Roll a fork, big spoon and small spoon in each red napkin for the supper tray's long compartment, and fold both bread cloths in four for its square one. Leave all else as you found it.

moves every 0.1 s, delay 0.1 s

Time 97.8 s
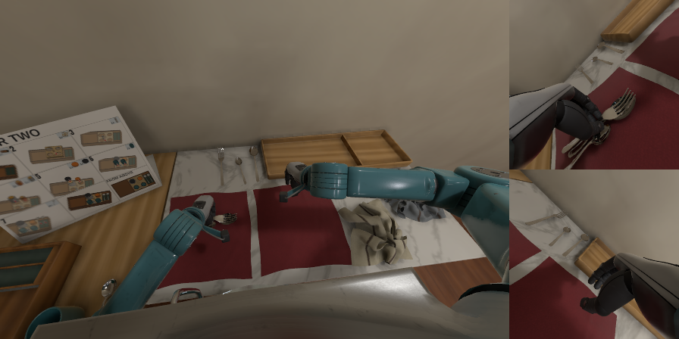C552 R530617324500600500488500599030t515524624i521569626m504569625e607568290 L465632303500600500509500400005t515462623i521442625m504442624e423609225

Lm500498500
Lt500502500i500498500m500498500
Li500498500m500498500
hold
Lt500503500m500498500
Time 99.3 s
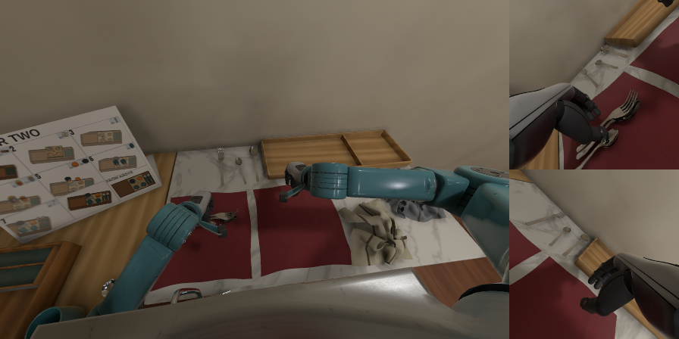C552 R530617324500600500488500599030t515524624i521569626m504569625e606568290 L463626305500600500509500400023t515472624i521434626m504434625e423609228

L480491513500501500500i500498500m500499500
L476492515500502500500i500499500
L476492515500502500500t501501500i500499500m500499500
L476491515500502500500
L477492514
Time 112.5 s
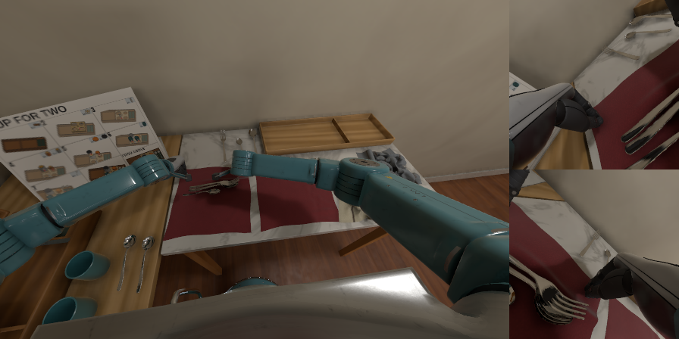C552 R485635353499600506486494599000t514544625i521550626m505548625e558577304 L431635346499600505514505401000t512452623i521453624m504449626e389573263

Li497510495
Li495507497m500508496
hold
Li497511496
hold
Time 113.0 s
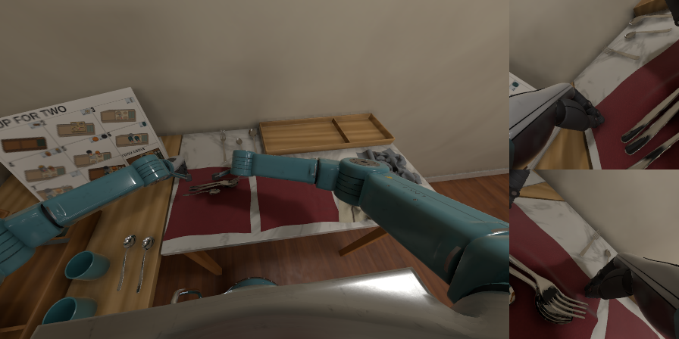C552 R485635353499600506486494599000t514544625i521550626m505548625e558577303 L431635346499600505514505401000t513450623i522453625m504450626e389573263

hold
Li495508496
hold
hold
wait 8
R500500500498500499500 L499499500498500500500
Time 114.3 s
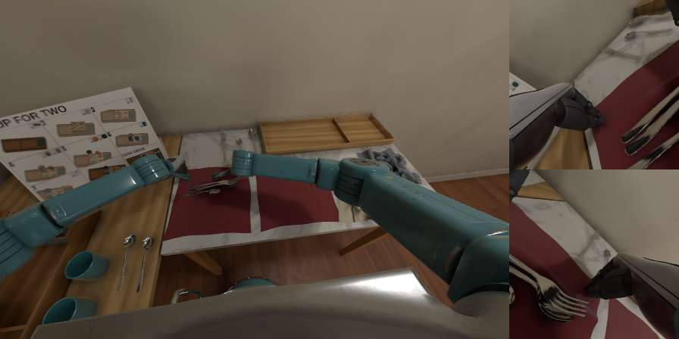C552 R485635353499600506486494599000t514544625i521550626m505548625e558577303 L431635346499600505514505401000t514450623i524455624m504451625e389574263

R500497501496500499500t503520492i499486494m500494497 L499497500496500499500t503488495i496507497m501506497
R499494501495500500500t503521492i499485494 L500495501496500499500t503487494i496508496e499492506
R499493501495500500500t503522491i498485493 L500494502496500499500m501507496
Rt502515494i498490495m500497497 L499496503497500500500t504493497i499504498m501504497
R500499502t502508497i501494498m499499499 L500498503t503501500i500499500m501501498
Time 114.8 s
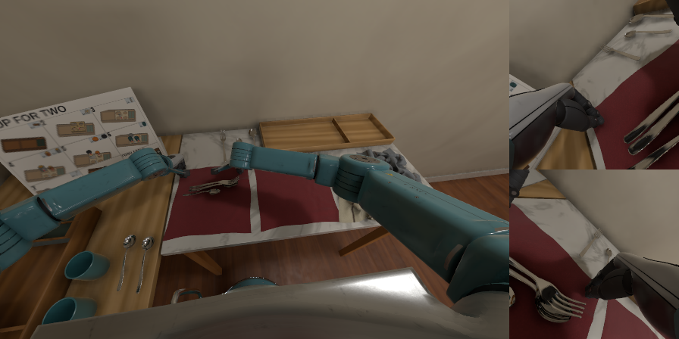C552 R485633352500600498486502599000t514543625i520549625m505548626e557575304 L431633346500600499514499401000t512450623i521454624m504449626e389571265

Rt501496499i501506500m499508500 L500500503t502513501i501489501m500492500
Rt500497499i501502500m499504500 L500500503t501510502i501493502m500498500
Rt500492499i500508500m500509500 L500500503t501516502i502488503m500493501
R500500501t501497500i500503500m500502500 L499500503t501513502i502490503m500497500
Rt501493500i500507500m500507500 L499500503t502517502i503485503m500493500
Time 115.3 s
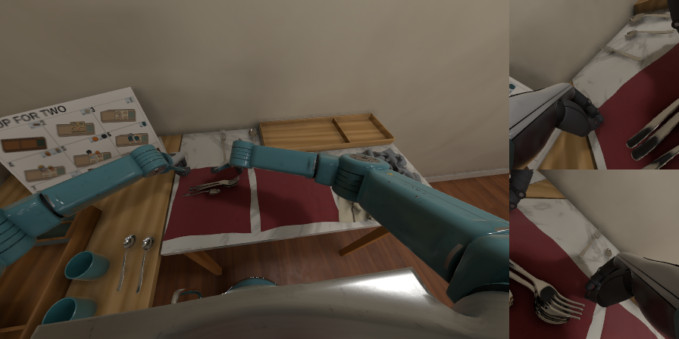C552 R485633353500600498486502599002t514539624i522556626m504556625e557575305 L431633348500600498514498401000t512458622i522447625m504443626e390571267

R500500501t500497500i500503500m500503500 L500500503t501505501i500496501m500499500
Rt500492500i499507500m500508500 L500500503t501507501i499493500m500494500
R500500501t500497500i499502500m500502500 L500500503t501503500i498498499m500498499
R500501501t500493500i500506500m500506500 L500501503t501508500i499492499m500492500
R500503501t500493500i500507500m500507500 L500503502t501507500i499493500m500493500
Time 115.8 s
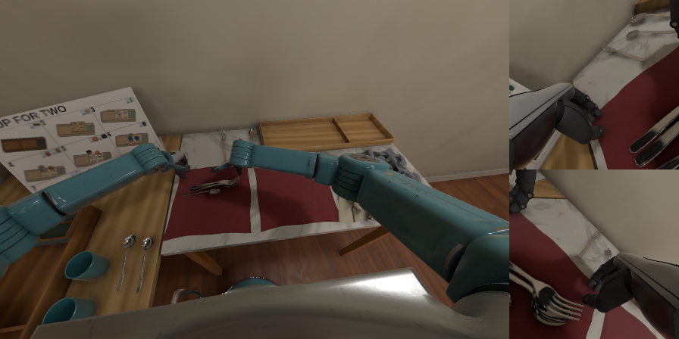C552 R485633353500600498486502599017t515531624i521563626m504563625e557575305 L430633349500600498514498401020t514471624i522436626m504436625e391571268

R500505500 L500505501i500494500
R499506500 L500506500t501502501i499498500
R499505500 L500505500
R500504500 L499504500
L499504499
